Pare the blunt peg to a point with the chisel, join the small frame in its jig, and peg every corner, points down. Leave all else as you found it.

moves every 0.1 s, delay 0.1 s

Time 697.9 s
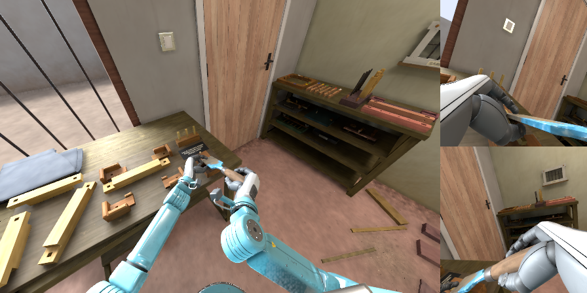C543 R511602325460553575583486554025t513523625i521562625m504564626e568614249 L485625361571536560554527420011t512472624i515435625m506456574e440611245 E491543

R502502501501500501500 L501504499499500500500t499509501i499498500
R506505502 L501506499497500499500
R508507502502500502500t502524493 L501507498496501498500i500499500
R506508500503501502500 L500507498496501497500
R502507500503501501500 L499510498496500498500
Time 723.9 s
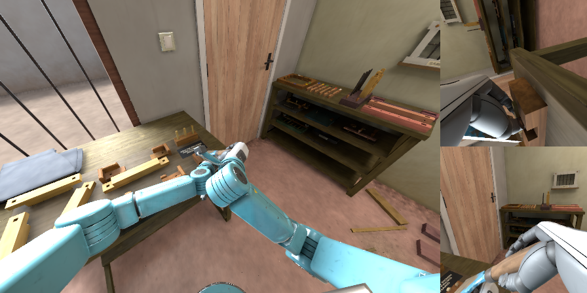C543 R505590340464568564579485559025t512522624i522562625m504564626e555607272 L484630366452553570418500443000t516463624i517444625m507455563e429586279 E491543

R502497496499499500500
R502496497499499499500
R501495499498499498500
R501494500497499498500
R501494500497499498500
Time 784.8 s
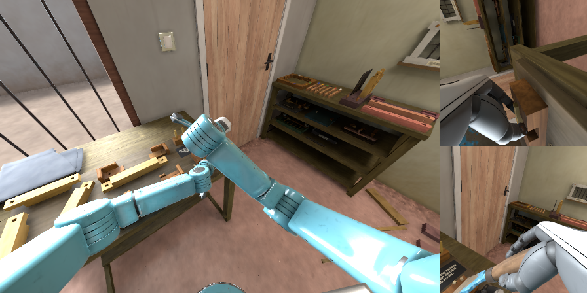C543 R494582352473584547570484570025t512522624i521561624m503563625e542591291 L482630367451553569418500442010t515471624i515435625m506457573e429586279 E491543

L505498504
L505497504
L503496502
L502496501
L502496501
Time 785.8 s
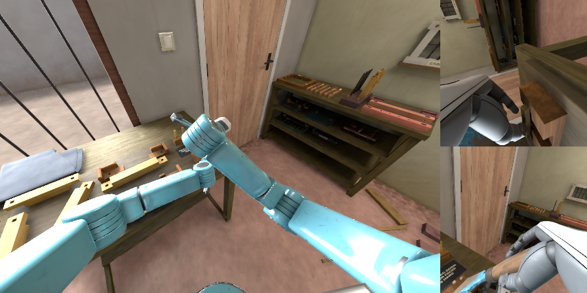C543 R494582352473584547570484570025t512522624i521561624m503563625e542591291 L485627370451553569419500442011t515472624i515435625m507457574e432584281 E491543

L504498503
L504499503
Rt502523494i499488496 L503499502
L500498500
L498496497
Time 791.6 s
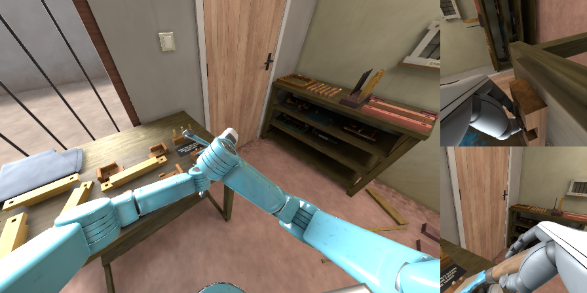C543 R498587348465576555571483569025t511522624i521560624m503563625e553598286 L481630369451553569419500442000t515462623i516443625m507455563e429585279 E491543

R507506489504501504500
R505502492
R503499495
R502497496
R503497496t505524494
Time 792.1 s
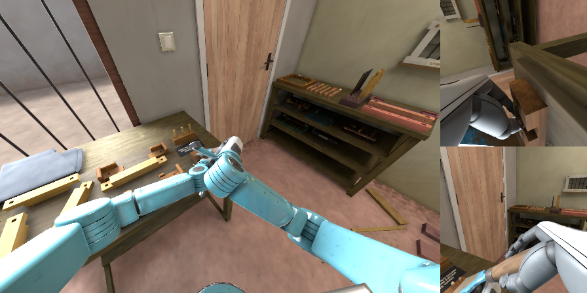C543 R501589344462571560573483566025t511522624i521560624m503563625e558602281 L481630368451553569419500442000t515462624i516443625m507455563e429585279 E491543

R503497497500500499500e503497503
R502497498499500499500
R501495499498499499500
R500492500497499498500
R500491501497499497500
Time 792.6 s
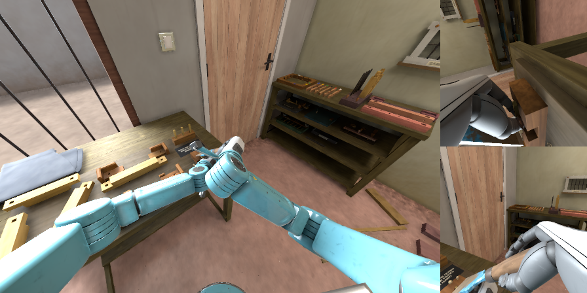C543 R502589342463572558572483567025t512522625i521561624m503563625e558601282 L481631369451553569419500442000t515462624i516443625m507455563e429585279 E491543

R500492501497499497500
R500492502497499497500
R500492502497499497500
hold
R500497500
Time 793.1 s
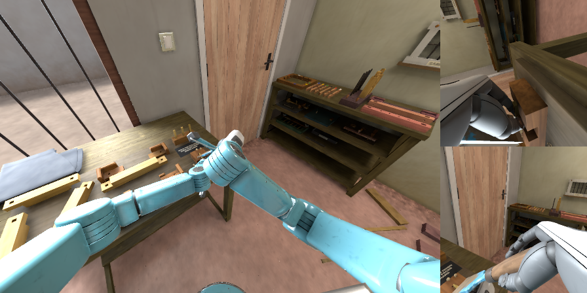C543 R502585343466578553570483569025t512522625i521561624m503563625e555598286 L481631369451553569419500442000t515462624i516443625m507455563e429585279 E491543

hold
hold
hold
R502498502500498500500 L501499499t501493498i501508498
R504497504500497499500 L501498498t499500500i500501500
R503497504499497499500 L501498498t500501500i500499500
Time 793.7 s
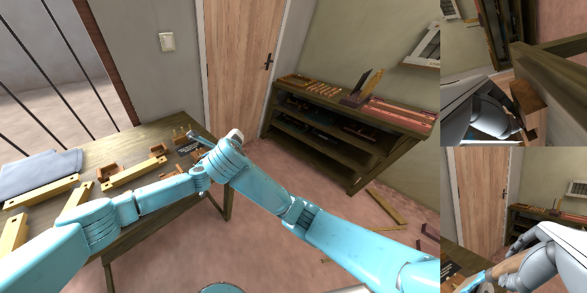C543 R502584343466579552569483570025t512522625i521561624m503563625e555598286 L481630368451553569419500442000t515463624i516443625m507455563e429585279 E491543

R500497503499499499500 L501498499t500501500i500499500
R499497501 L501497498501500501500t500502499i500498499
R499497501500500499500 L502495496503499502500t500503499i500498499
L500493490505499502500t500508500i499492500m500500502
R501499499 L499491484506498500500t500508501m500501507e490504495
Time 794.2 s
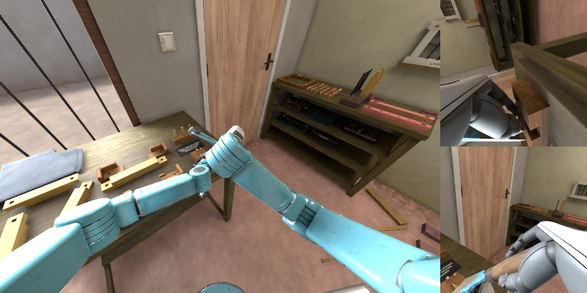C543 R502583345467580550567483572025t512522625i521561624m503563625e555597288 L482629367450551570419500441003t515465623i516440625m507455563e429586279 E491543

R501500498 L494489479505497496500
R501501498501501501500 L491488477504497492500i500499500m500500503
Rt502524493m502491496 L488488477502497488500m500500502
R501500498501500501500 L486488479501497484500m500500502
R501501498 L485488483500496482500
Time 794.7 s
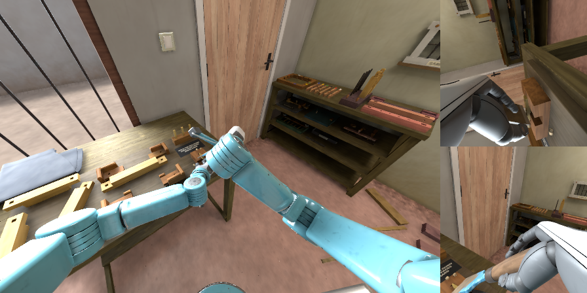C543 R502584344467580550567483572025t512522625i522561624m504563625e555597287 L479623357452551571422513438013t515473624i515433625m507456569e420589274 E491543

R501501498501500501500 L485489486499497481500m500500502
L487491489499497481500m499500502
R501500499 L489493492499497481500m499500502
R501500498501500501500 L492495496500497481500m500500502e487503488
R502501498t504524494 L493497498500497482500
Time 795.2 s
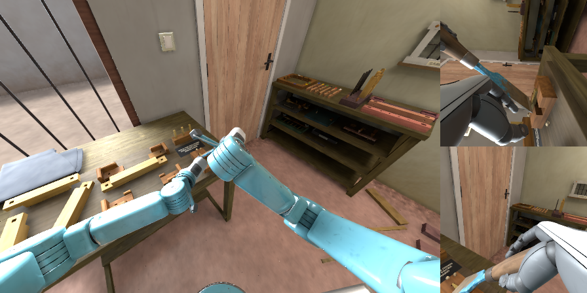C543 R503584344466579551567483572025t511522624i522561624m505564625e556598286 L472619350468566568435537434013t515473624i515433625m506457573e408592265 E491543

R503503496503501502500 L494498499499497482500
R505506493504501503500 L495498500499497481500
R505508491504501504500 L495498500499498481500
R505508491504501504500 L495498500500498481500
R505508491504502504500e513507489 L495498500500497481500
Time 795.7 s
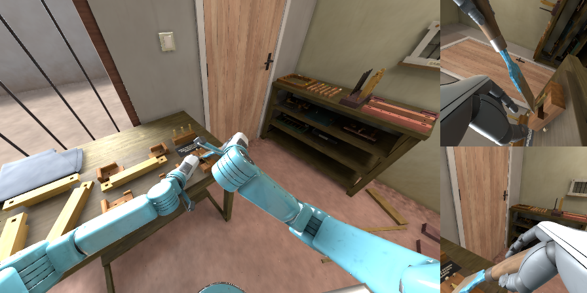C543 R504587341463575554569483570025t512522624i522561624m505564625e560601282 L470618349489574566454555430013t515473624i515433625m507457574e404594259 E491543

R505508491504502504500 L495499500499497481500
R505508492504501504500 L495499500499497481500
R505509492504501504500 L494499500499497481500
R505509492504501504500t505524494 L495500500499497481500e501507488
R505509492504501504500 L496501502499497481500
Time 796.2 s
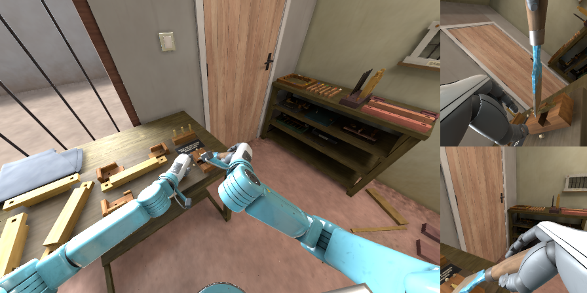C543 R507591337460569560572483567025t512522624i522561624m505564625e566605276 L468617349512575565479565427013t515473624i515433625m507457574e403598251 E491543

R504509492504501504500 L498502503499497482500
R504510492504501503500 L500503504498497482500
R503510492504501503500 L500504505498497481500
R503509493504501504500 L500505506498497481500
R503510493504501504500 L501505507497497481500
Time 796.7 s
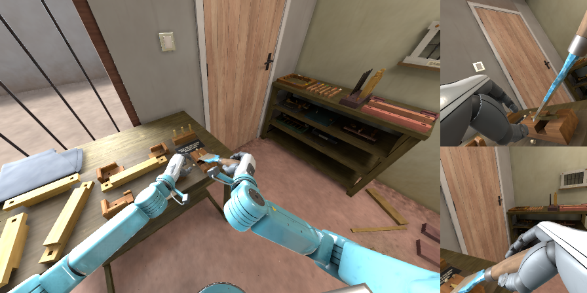C543 R509596334457562566574483565025t513522625i522561624m505564625e572608269 L468618351533570564506566425013t515473624i515433625m507457574e407603246 E491543

R504510492504501504500 L501505507497497481500
R504510493504501504500 L501505506497497482500
R504509494504501503500e511500492 L501506506498496482500
R503506496 L502505506498496481500
R501502499501500501500 L502506506497497481500
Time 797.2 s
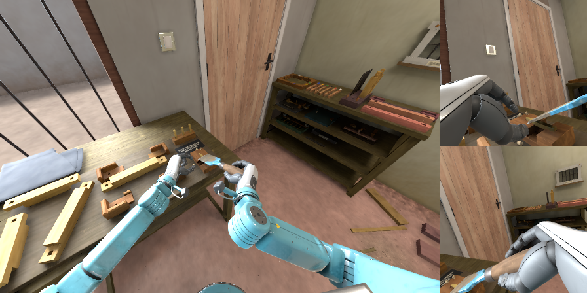C543 R510601330454554571576483562025t513522625i522561624m505564625e577609262 L469620355552558563531556423013t515473624i515433625m507457574e417608242 E491543

L501506506497497481500
L501506506497497482500
L502505506498497484500
L501504505498497486500
L501503503498498490500
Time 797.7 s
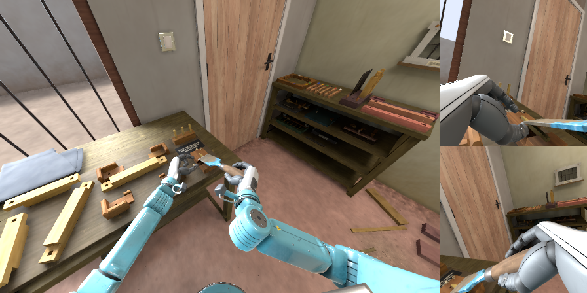C543 R511602330454553571577483562025t513522625i522561624m505564625e578609262 L470623358565542563551538423013t515473624i515433625m507457574e427612241 E491543

L502502502499499493500
L505502504499499496500
L511503506499500498500
L513502507498500499500
L513503506498500499500
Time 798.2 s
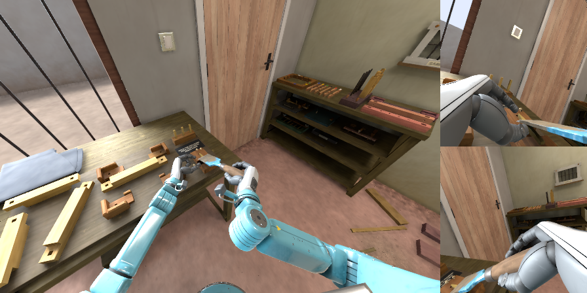C543 R511602330454553571577483562025t513522625i522561624m505564625e578609262 L473624360569535564556529423013t515473624i515433625m507457574e433612242 E491543

L512502507498500499500
L512502509
L512501510
L512501509499500500500
L507501505
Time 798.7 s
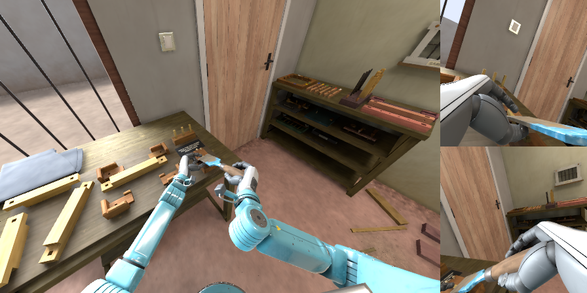C543 R511602330454553571577483562025t513522625i522561624m505564625e578609262 L479625364569536563557527422013t515473624i515433625m507457574e439611247 E491543

L502501502
L500500500
hold
hold
L500502499498500498500
L499504499497500497500
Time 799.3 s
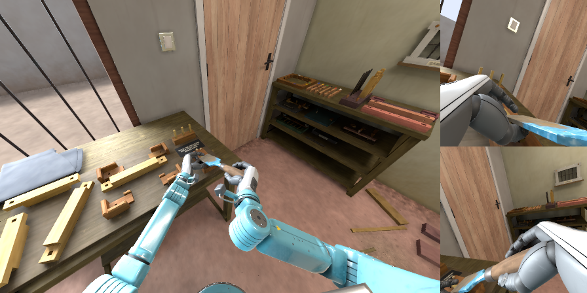C543 R511602330454553571577483562025t513522625i522561624m505564625e578609262 L481625366569537562557526422013t515473624i515433625m507457574e441610248 E491543

L499504499
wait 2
Lt499501500
hold
R501501501 L500503500499500500500
R502503503500499502500 L499506500498500499500
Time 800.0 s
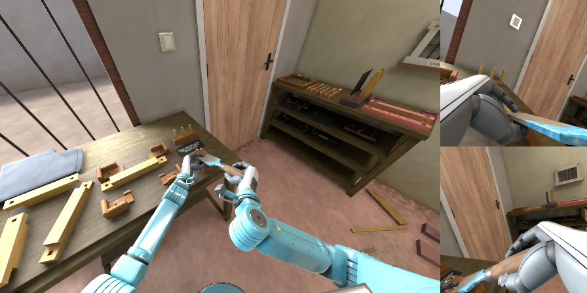C543 R511602330454553571577483562025t513522625i522561624m505564625e578609262 L481627365570536561557522421013t516473624i515433625m507457574e440610248 E491543

R502506504501499503500 L499509500497500499500t498502500
R500507504502499503500 L499513499497500499500
R498507504502500503500 L499516499496500498500
R497508504502500502500 L499519499t496504501i499503500
R496508506502500502500 L499520500495500499500t495505501i498504500
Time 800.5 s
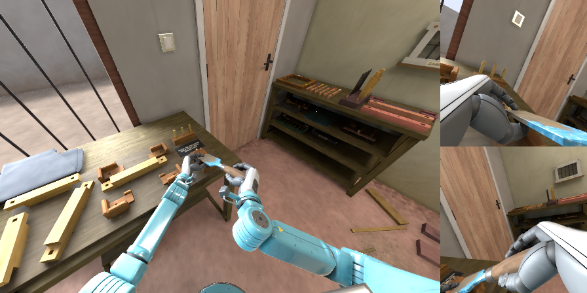C543 R511604331451549572577485562025t512522625i522561624m505564625e581609261 L481628366572535560558519421013t518471624i517430626m507457574e439610250 E491543

R495506508 L498519501t494505501i498505500
R493505510501500501500 L497519502t493506501
R492505511t505525493i499490497m500492497 L497519502t492506501i498506499
R494503509 L497519502t491506500i498509498
R495502507501499501500 L498518500t490504500i498512498
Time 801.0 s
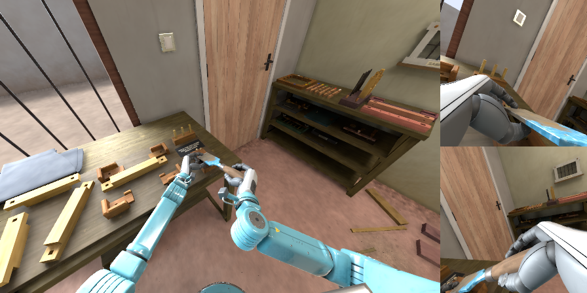C543 R510606333450547573577485562025t513522624i522561624m505564625e580609260 L480628367572534560558518420018t519474625i517425627m507457574e439609251 E491543

R495503508 L498519500t489503500i498513498
R494504509 L497519501t488503500i498514497
R493504510500500501500 L497519502t487502499i498515496
R492504511 L496519502t487501499i498515496
R491505512501500501500 L496520502t486499499i498515496
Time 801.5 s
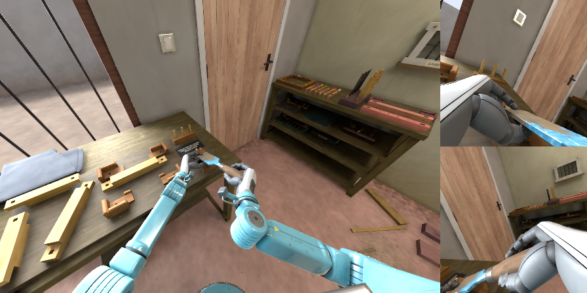C543 R510606334450545574577485562025t513522624i521561624m505564625e580609261 L479628369573534560558517420020t518477625i516428626m507457574e438609253 E491543

R491505512 L496520502i499516496
R490506513 L495521502t486497498
R490506514 L495521501t486495498i500516496
R489506514501500501500 L495521502t486494497i501516496
R489506515 L495521502t486492497i501517496
